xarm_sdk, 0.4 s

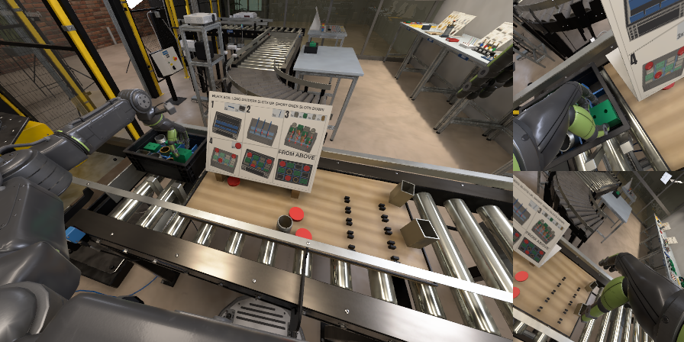R 404 -294 435, 0 0 -100, 100 0 0, 96, tips 15 -12 123, 21 106 124, 4 106 125, -13 107 122, -28 104 102. L 560 395 118, -32 -14 -94, -94 13 30, 24, tips 15 -20 124, 15 -73 125, 6 -45 63, -11 -43 56, -22 -42 50. Base. Head 10 47. Camera 102 14 558, 67 12 -73, 17 -98 0
right.set_servo_cartesian([404.0, -293.5, 435.5, -179.9, 0.0, 89.9])
right.set_gripper_position(850)
right.move_thumb(15.0, -12.0, 123.1)
right.move_index(21.1, 105.6, 124.2)
right.move_middle(4.0, 106.3, 125.3)
right.move_ring(-12.5, 106.7, 121.6)
right.move_little(-28.1, 104.4, 102.2)
left.set_servo_cartesian([559.9, 394.6, 117.7, 162.3, -10.0, -94.8])
left.set_gripper_position(216)
left.move_thumb(14.8, -19.6, 124.3)
left.move_index(15.0, -73.1, 125.2)
left.move_middle(6.4, -44.9, 62.5)
left.move_ring(-10.5, -42.6, 55.7)
left.move_little(-22.1, -41.7, 50.5)
base.move(0.0, 0.0, 0.0)
head.move(10.0, 46.9)

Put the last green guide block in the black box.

right.set_servo_cartesian([404.1, -293.4, 435.4, -179.9, -0.1, 89.9])
right.move_thumb(14.9, -12.0, 123.1)
left.set_servo_cartesian([557.8, 397.1, 82.1, 162.2, -10.0, -94.8])
left.set_gripper_position(80)
left.move_thumb(17.2, -41.3, 119.3)
left.move_index(17.8, -51.4, 119.4)
left.move_middle(6.4, -44.4, 62.8)
left.move_ring(-10.8, -42.9, 55.6)
left.move_little(-21.3, -40.9, 51.0)
base.move(-0.1, -0.1, 0.0)
